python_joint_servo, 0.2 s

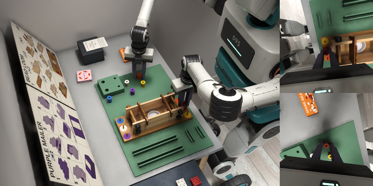R joints 105 50 -124 106 -87 66 -10, 438 -260 29, 0 0 -100, -90 45 0, 31. L joints 101 9 -110 113 -87 69 15, 315 -9 55, 0 0 -100, 100 6 0, 21. Torso joints 323. Base. Camera 758 681 1114, -20 -60 -78, -95 32 0
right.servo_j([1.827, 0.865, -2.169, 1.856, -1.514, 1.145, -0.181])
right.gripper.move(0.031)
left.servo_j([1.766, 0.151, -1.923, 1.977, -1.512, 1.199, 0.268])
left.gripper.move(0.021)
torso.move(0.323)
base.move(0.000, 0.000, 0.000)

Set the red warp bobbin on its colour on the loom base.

left.servo_j([1.757, 0.148, -1.932, 1.974, -1.524, 1.192, 0.272])
left.gripper.move(0.009)
